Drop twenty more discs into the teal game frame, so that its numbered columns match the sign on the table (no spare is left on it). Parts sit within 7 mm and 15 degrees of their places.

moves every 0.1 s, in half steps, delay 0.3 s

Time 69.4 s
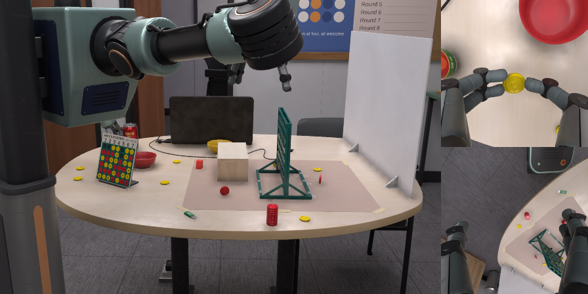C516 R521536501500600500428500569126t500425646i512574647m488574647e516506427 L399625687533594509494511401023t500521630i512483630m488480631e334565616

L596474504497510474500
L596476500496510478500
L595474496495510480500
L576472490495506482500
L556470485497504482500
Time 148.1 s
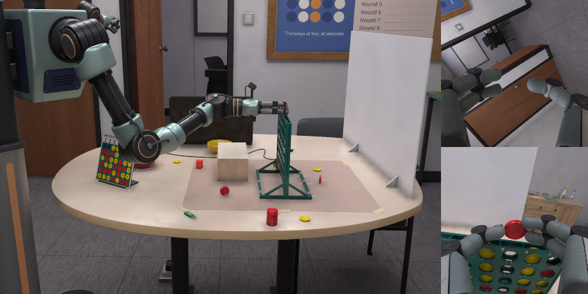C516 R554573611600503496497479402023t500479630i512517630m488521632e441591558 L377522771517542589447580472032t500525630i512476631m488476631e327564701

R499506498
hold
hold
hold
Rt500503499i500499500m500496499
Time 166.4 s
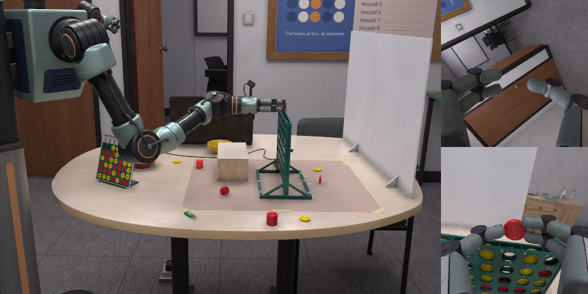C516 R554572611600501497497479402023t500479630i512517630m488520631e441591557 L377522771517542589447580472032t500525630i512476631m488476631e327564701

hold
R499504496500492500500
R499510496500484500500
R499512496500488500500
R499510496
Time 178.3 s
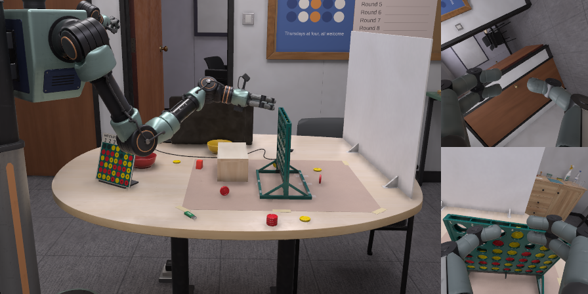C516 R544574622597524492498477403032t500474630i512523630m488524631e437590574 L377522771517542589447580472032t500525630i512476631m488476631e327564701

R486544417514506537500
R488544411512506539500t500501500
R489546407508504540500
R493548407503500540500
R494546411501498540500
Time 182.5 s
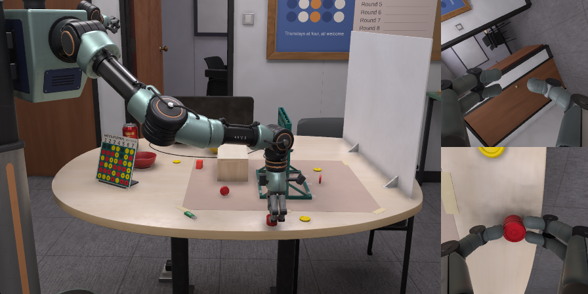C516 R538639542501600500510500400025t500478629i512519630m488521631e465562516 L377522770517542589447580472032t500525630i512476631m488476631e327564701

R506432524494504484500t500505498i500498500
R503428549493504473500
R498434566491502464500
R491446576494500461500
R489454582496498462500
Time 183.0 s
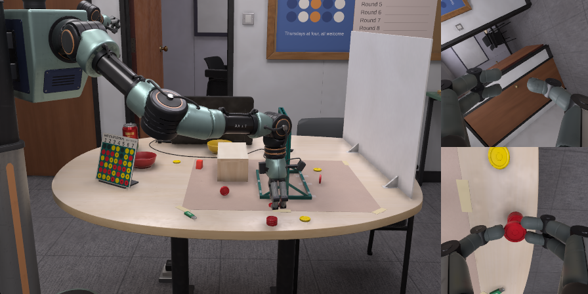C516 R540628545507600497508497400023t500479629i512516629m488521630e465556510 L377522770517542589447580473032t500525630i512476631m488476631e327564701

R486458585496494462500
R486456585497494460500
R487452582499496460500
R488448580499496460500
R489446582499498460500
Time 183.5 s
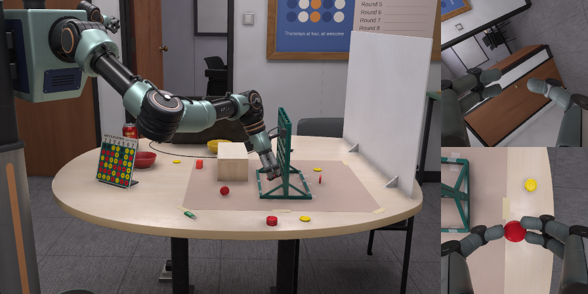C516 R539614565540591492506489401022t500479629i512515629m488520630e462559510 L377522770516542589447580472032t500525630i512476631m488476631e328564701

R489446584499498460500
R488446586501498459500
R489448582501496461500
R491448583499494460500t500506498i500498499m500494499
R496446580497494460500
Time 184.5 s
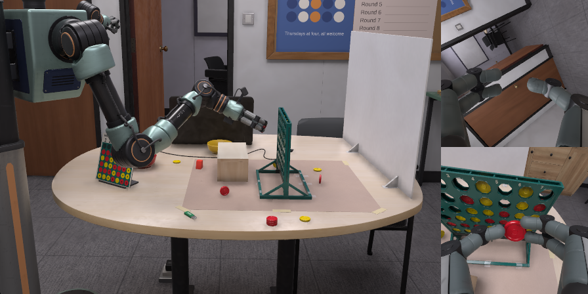C516 R536586609590543495503483401022t500479630i512515629m488520631e436593556 L377522771516542589447580472032t500525630i512476631m488476631e328564701

R551456577497496466500
R554472567499496473500
R549490547500496479500
R537506523501496488500
R523514507
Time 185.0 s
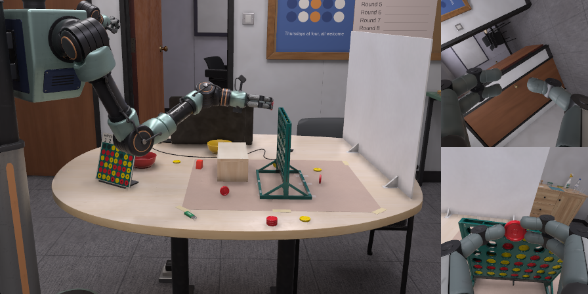C516 R546572630599510496498479402022t500479630i512515629m488520631e434589578 L377522771517542589447580472032t500525630i512476631m488476631e327564701

R511508499
hold
hold
hold
hold
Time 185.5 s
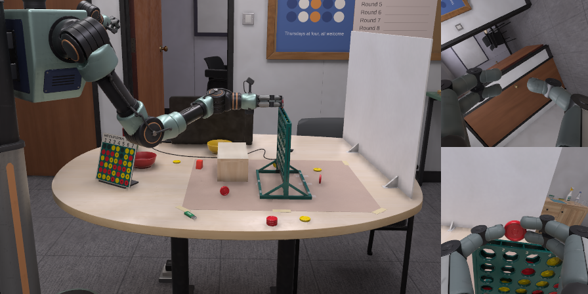C516 R554573638600500498498479402022t500479630i512515629m488520631e441585583 L377522771517542589447580472032t500525630i512476631m488476631e327564701

hold
R499498496
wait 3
R501504496500494500500
R501508496500488500500
R501510496500490500500
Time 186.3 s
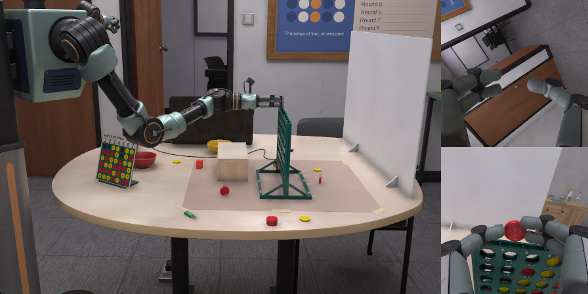C516 R554573638600500498498479402022t500479630i512515629m488520631e441585583 L377522771517542589447580472032t500525630i512476631m488476631e327564701

R499508498
R499508498
R498506499
hold
hold
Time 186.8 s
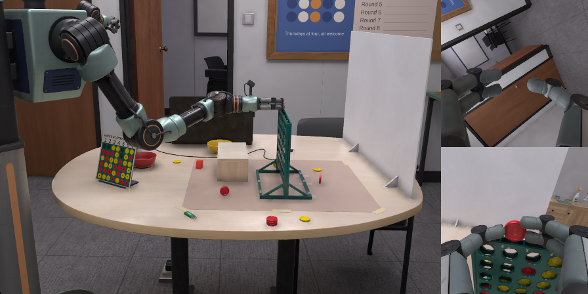C516 R555575637600500504504479402022t500479630i512515629m488520631e440587579 L377522771517542589447580472032t500525630i512476631m488476631e327564701

hold
Rt500503498i500499499m500497499
R501496498t500499500i500499500m500499500
R501494498t500498500i500502500m500502500
R499494498t500497500i500503500m500503500
R491488495t500496500i500505500m500505500
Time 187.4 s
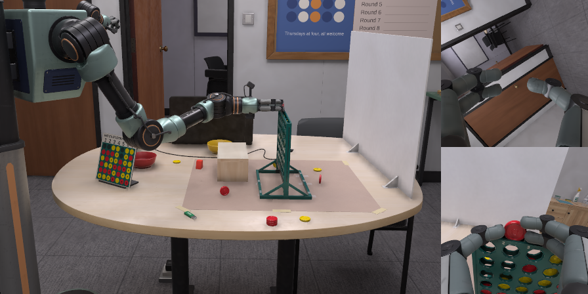C516 R555576638600500504504479402022t500479630i512515629m488521631e440587579 L377522771517542589447580472032t500525630i512476631m488476631e327564701

R479484492499500502500i500507501m500503500
R464484480500502508500m500501499
R454490464498506516500t500500499i500504501
R453506445497508524500
R457526430499508533500
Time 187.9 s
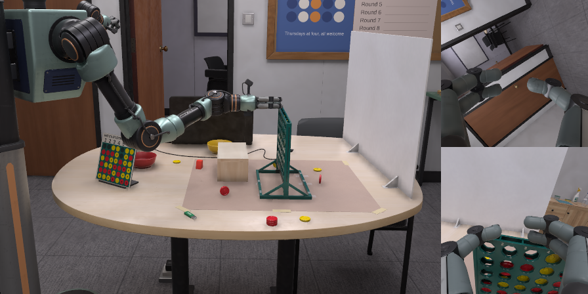C516 R552573637600501504504479402031t500474630i512521630m488525632e439587579 L377522771517542589447580472032t500525630i512476631m488476631e327564701

R467540424502506538500
R476544425506504539500
R480544422508504538500i500501500
R485542421510506538500
R489540420510506538500
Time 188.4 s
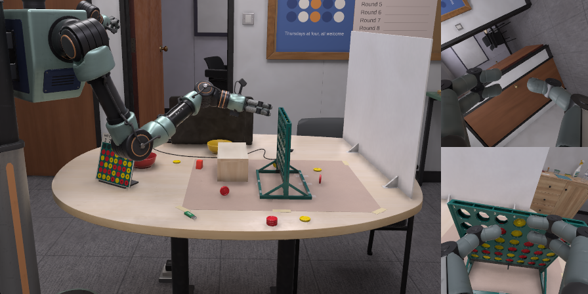C516 R541579621596528499505480402032t500475629i512523630m488524631e434592570 L377522771517542589447580472032t500525630i512476631m488476631e327564701

R492540417508506538500
R495542415506504537500
R495544413503502540500
R495542413499500539500
R499540416497498539500
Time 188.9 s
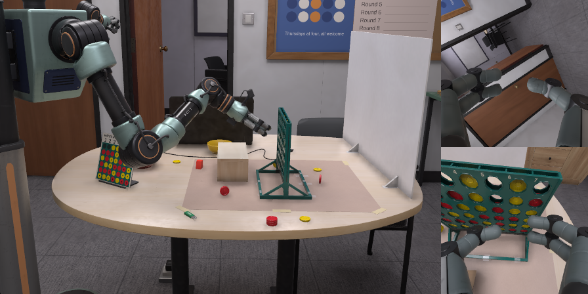C516 R538592601582558498506489401033t500475629i512524630m488524631e444589546 L377522771517542589447580473032t500525630i512476631m488476631e327564701

R500538417497498541500
R502536418497500541500
R504532418497502541500
R509526417499504539500
R512524412499506539500
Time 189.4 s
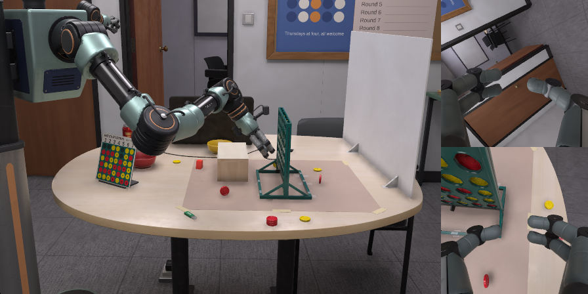C516 R537604578557582497509490401033t500475629i512524630m488524631e459568516 L377522770517542589447580473032t500525630i512476631m488476631e327564701

R515524411499506539500
R512530412501504540500
R507538417506502539500
R498548433507500533500
R490554447507498527500
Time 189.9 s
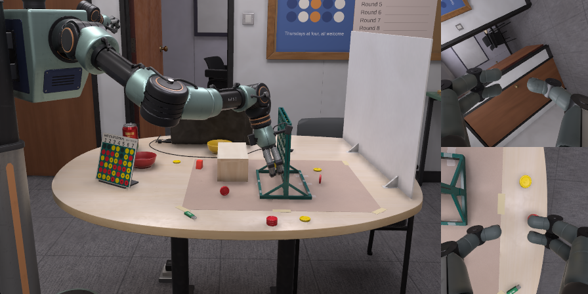C516 R540612556524597495508492401033t500475629i512524630m488524631e466548505 L377522770517542589447580473032t500525630i512476631m488476631e327564701

R487550471504498516500
R491538489502498507500
R494520498
R496504499
hold
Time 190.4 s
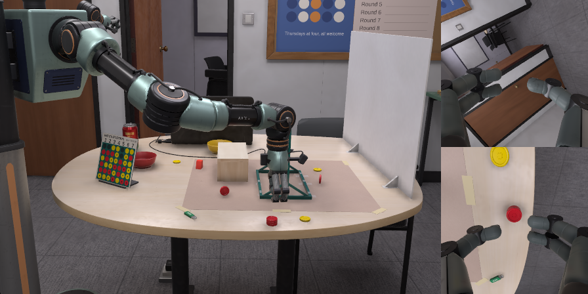C516 R538625542500600500510500400033t500475629i512524630m488524631e467552509 L377522770517542589447580473032t500525630i512476631m488476631e327564701

hold
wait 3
R498496501
hold
hold
hold
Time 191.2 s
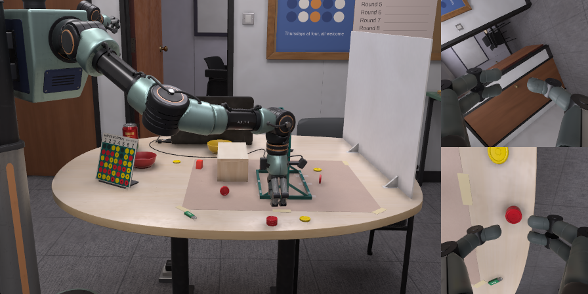C516 R538627542500600500510500401033t500475629i512524630m488524631e466554510 L377522770517542589447580473032t500525630i512476631m488476631e327564701

R496524499
R494552500498502501500
R494558500
R496546501
R498532499
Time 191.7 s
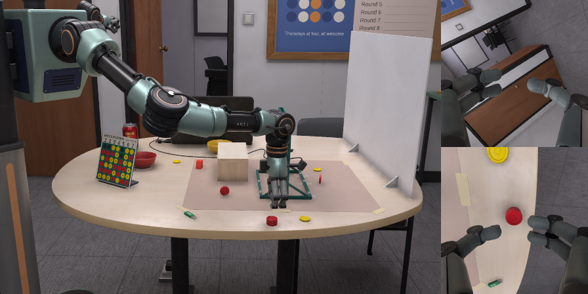C516 R538630542500600500510500401033t500475629i512524630m488524631e466556511 L377522770517542589447580473032t500525630i512476631m488476631e327564701

R498518499
R498508499
hold
R498498499
hold
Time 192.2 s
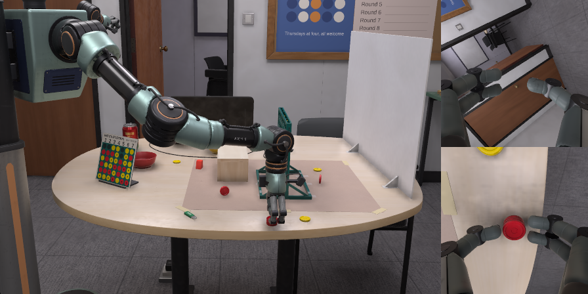C516 R538640542500600499509499400033t500475629i512524630m488524631e465563517 L377522770517542589447580472032t500525630i512476631m488476631e327564701

Rt500504500i500496500m500496500
Rt500505500i500495500m500495500
R499498498m500495500
Rt500501500i500495500m500498500
Rt500499500i500500499m500499499
R498498499t500501498i500499499m500497498
R498496499
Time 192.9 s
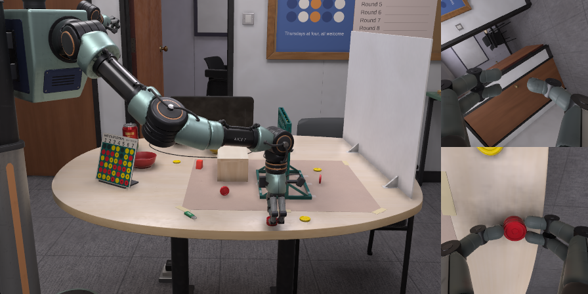C516 R538640542500600499509499400025t500478629i512520630m488521631e465563517 L377522770517542589447580472032t500525630i512476631m488476631e327564701

R500486500501500498500t500503499i500498500m500497499
R502472501m500496499
R505452504498502493500t500504499i500498500
R507434512495502488500t500505499i500498500m500495499
R507424533493502479500t500505498i500498499m500494498
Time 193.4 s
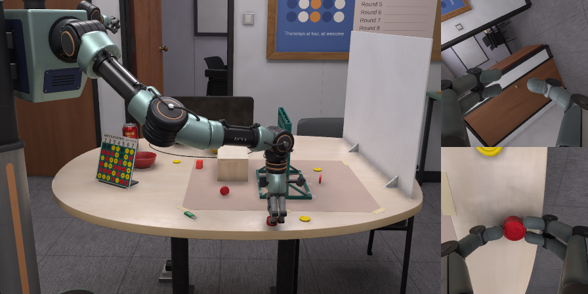C516 R538640542500600499509499400024t500478628i512518629m488520630e465563517 L377522771517542589447580472032t500525630i512476631m488476631e327564701

R508418554490502468500t500505498i500497499m500493498
R504428568492502462500
R499438577494500461500
R496444580494496461500m500493497
R491446583496494462500
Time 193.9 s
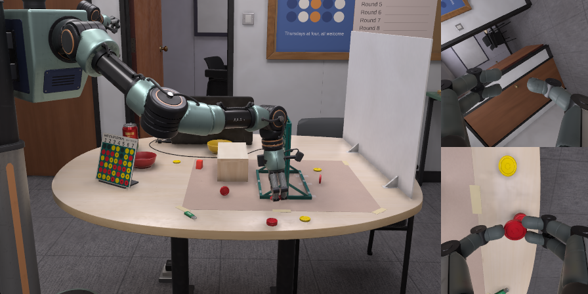C516 R541623549515599494507493401023t500479629i512517630m488521631e465555510 L377522770516542589447580473032t500525630i512476631m488476631e327564701

R491446583496494462500
R491444585497496460500
R490442587497496458500
R490440587499498458500
R491440583501498461500
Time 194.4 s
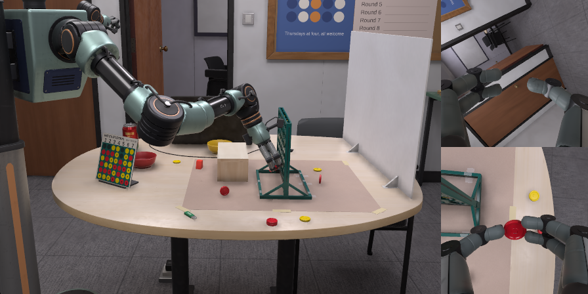C516 R541608570548587491506486401023t500479629i512516630m488521631e462563514 L377522770516542589447580472032t500525630i512476631m488476631e328564701

R489440582501498459500
R490444578499498458500
R492446579497496458500
R497446576495496459500
R503448571495498459500
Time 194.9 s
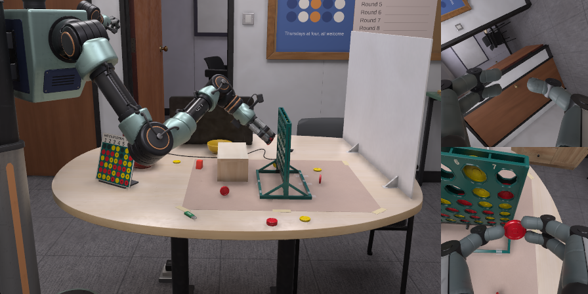C516 R540593592576564492503484401023t500479629i512516630m488521631e451584537 L377522771516542589447580472032t500525630i512476631m488476631e328564701

R510448574495498459500
R518450578495498459500
R530454585494496461500
R539462590496494463500
R544478581499492468500
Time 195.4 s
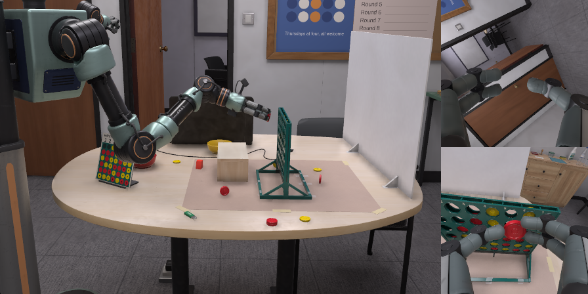C516 R540578613594532492498480402022t500479629i512516630m488521632e436592564 L377522771516542589447580472032t500525630i512476631m488476631e328564701

R544496564500490477500
R539512540502492486500
R529520516
R516516502501498498500
hold
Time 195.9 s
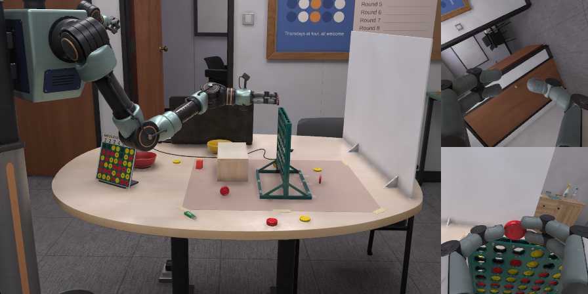C516 R550570635600503496497478403022t500479629i512516629m488521632e438587582 L377522771517542589447580472032t500525630i512476631m488476631e327564701

hold
hold
hold
Ri500499500m500492496
hold
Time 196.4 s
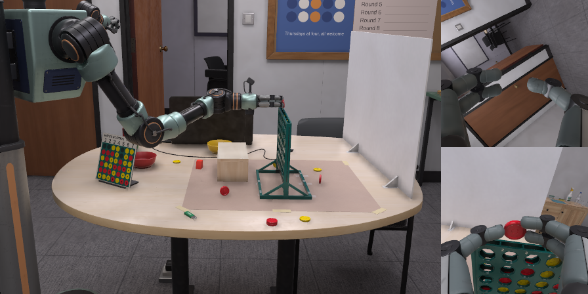C516 R554573638600500498498478402022t500479629i512516629m488521632e441585583 L377522771517542589447580472032t500525630i512476631m488476631e327564701

R501500496
hold
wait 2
R498500499500504508500
R498504501500506515500
R498508501501504513500
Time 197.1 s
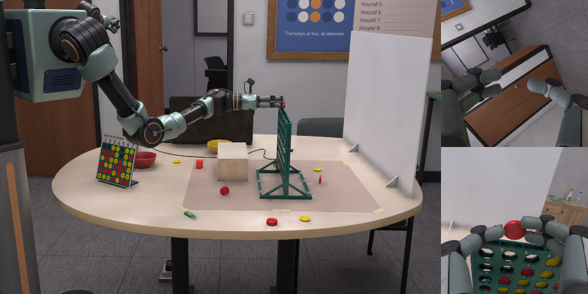C516 R555573637600500498498478402022t500479630i512515630m488521631e441585582 L377522771517542589447580472032t500525630i512476631m488476631e327564701

R499510498
R499508496
R499506496
hold
hold
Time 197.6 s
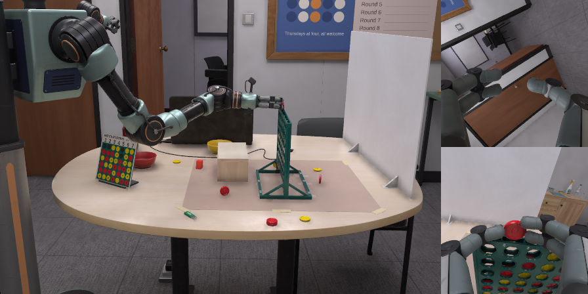C516 R554575638600508495497478402022t500479630i512515630m488521631e441584584 L377522771517542589447580472032t500525630i512476631m488476631e327564701

hold
Rt500503499i500500501m500496498
R499494498t500501500i500499500m500499500
Rt500498500i500502500m500502500
R499494498t500497500i500503500m500503500
R492490498t500495500i500505500m500505500
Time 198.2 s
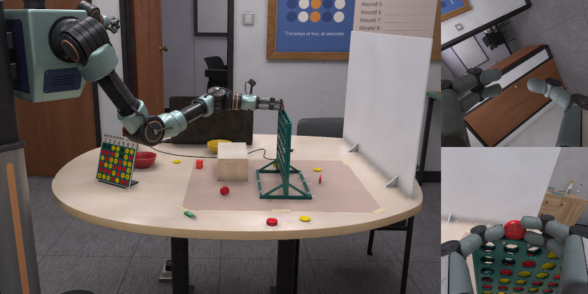C516 R554576638600508495497478402023t500479630i512516630m488521631e441584584 L377522771517542589447580472032t500525630i512476631m488476631e327564701

R483484495499502502500t500497500i500507500m500503500
R468484483500504508500m500501499
R455488467498504514500
R453506445497504524500
R458526428500506531500t500501500
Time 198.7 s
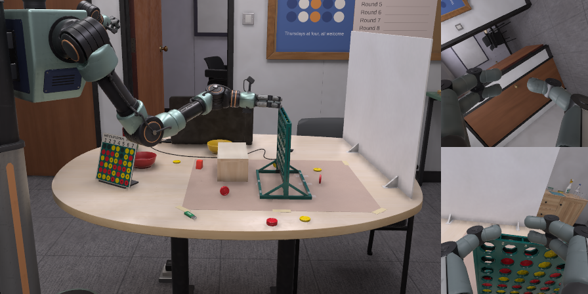C516 R552573637599509494497478403032t500474630i512521630m488525632e440585584 L377522771517542589447580472032t500525630i512476631m488476631e327564701

R468540420502506536500
R477546421506504537500
R483546420509502536500
R485544419511504536500
R488542418511504536500
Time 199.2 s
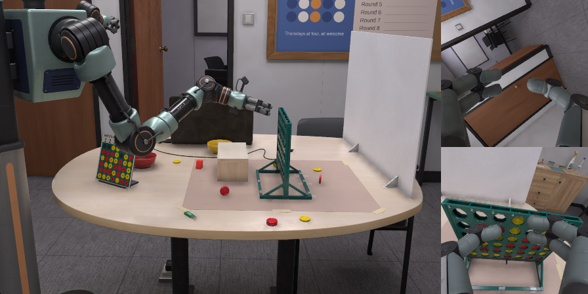C516 R541579621594533491499478403032t500475630i512524630m488524631e435590575 L377522771517542589447580472032t500525630i512476631m488476631e327564701

R490540416508502538500
R493542415504500537500
R495542413502500538500
R497542416499498539500
R497542416497496539500
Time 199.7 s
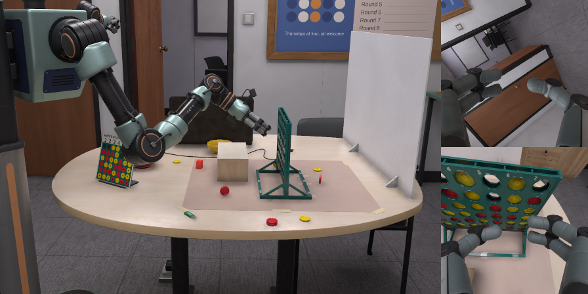C516 R538592600578562493503486401032t500475630i512524630m488524631e446589550 L377522771517542589447580473032t500525630i512476631m488476631e327564701

R499542416495496538500
R500540417497498539500
R504536414499500539500
R507530415500504537500
R510528413502506538500
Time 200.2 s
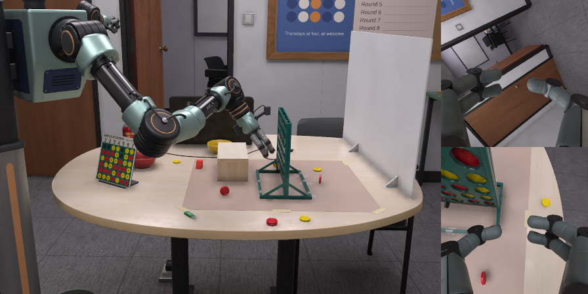C516 R537604578553584493510486402032t500475630i512524630m488524631e459571520 L377522771517542589447580473032t500525630i512476631m488476631e327564701

R509530415504506537500
R509534415507506535500
R506540421507504535500
R500548434508502531500
R493554450508500523500
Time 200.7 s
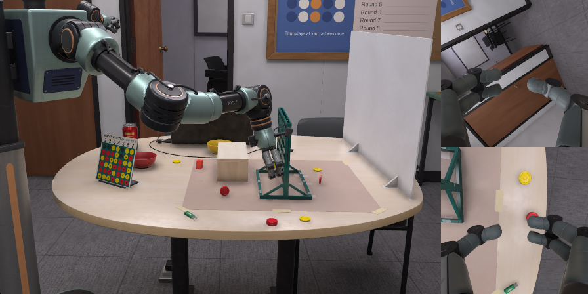C516 R539614556522597493510491401032t500475630i512524630m488524631e466552507 L377522771517542589447580473032t500525630i512476631m488476631e327564701

R492548471506500514500
R493536488
R494518498
hold
R498498499500500500500
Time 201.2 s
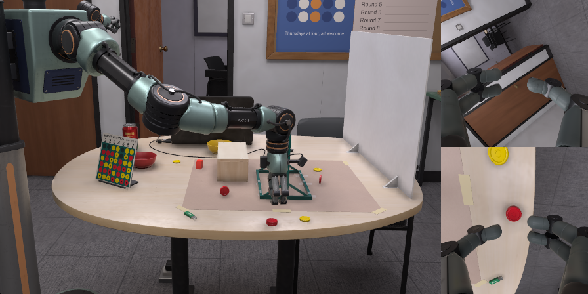C516 R538627542500600500510500400032t500475630i512524630m488524631e466554510 L377522770517542589447580473032t500525630i512476631m488476631e327564701

hold
hold
hold
hold
R496496501
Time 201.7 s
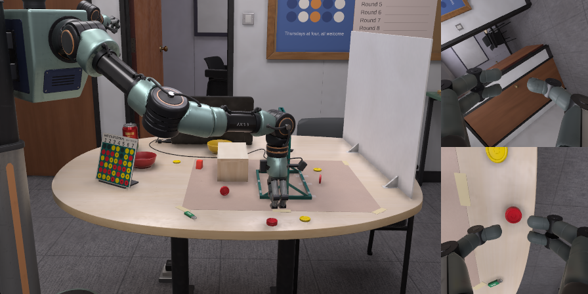C516 R538629542500600500510500400032t500475630i512524630m488524631e466556511 L377522770517542589447580473032t500525630i512476631m488476631e327564701

hold
R496496501
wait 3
R498524499
R499552498
R498560499
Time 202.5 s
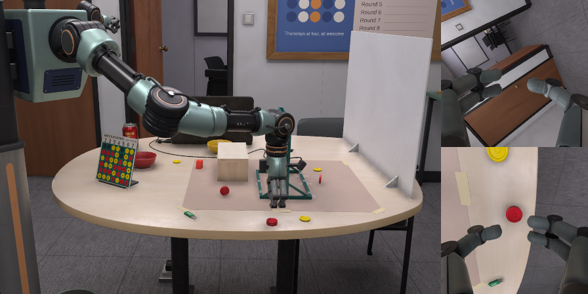C516 R538628543500600500510500400032t500475630i512524630m488524631e466556511 L377522770517542589447580473032t500525630i512476631m488476631e327564701

R500546500
R498532499
R496520499
R498508499
hold
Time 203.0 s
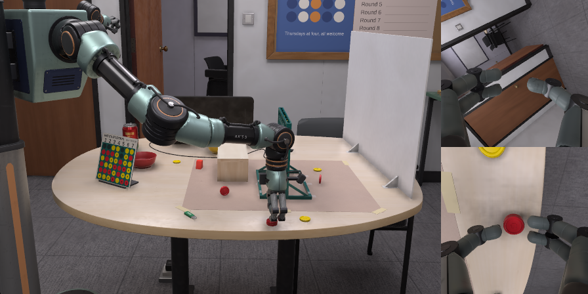C516 R538639542500600500510500400032t500475630i512524630m488524631e465563517 L377522770517542589447580472032t500525630i512476631m488476631e327564701

hold
hold
Rt500505500i500496501m500495500
hold
Ri500495500m500495500
R498496499t500498500i500500499m500499500
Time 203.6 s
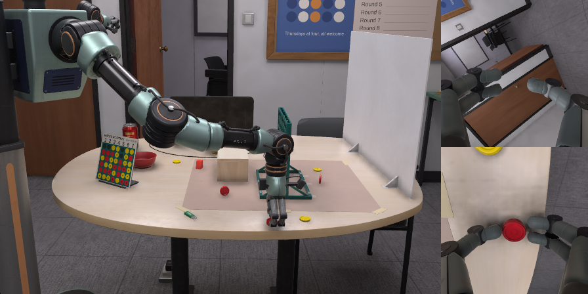C516 R538642542500600500510500400032t500475630i512524630m488524631e464564518 L377522770517542589447580473032t500525630i512476631m488476631e327564701

Rt500500499i500499499m500498499
Rt500502498i500499499m500497498
R499492498
R501480498501500498500t500503499i500498500m500497499
R503462503499502496500t500504499i500498500
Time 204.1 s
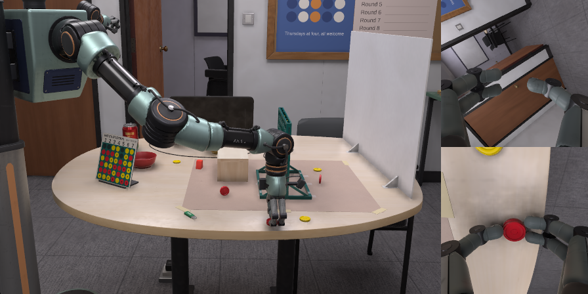C516 R538642542500600500510500400026t500478630i512520630m488521631e465564518 L377522770517542589447580472032t500525630i512476631m488476631e327564701

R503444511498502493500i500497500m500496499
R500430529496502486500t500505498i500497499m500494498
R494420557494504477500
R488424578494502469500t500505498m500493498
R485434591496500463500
